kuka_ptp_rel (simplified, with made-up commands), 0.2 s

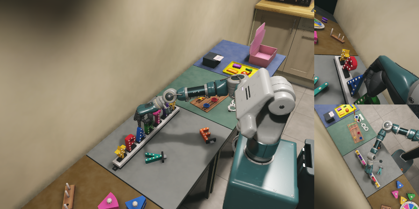R joints 52 74 -66 93 -69 25 149, 584 -309 135, 25 24 -94, 84 44 33, 0, tips 21 44 80, 17 48 125, 6 44 75, -10 40 66, -23 38 60. Torso joints 680. Base. Camera 125 501 1045, 31 -70 -64, -93 -38 -4

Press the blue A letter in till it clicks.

PTP_REL {A1 -0.80, A2 2.76, A3 1.06, A4 0.58, A5 2.28, A6 -0.11, A7 -0.85}
SET_index({index_x 0.9, index_y -1.7, index_z -0.9})
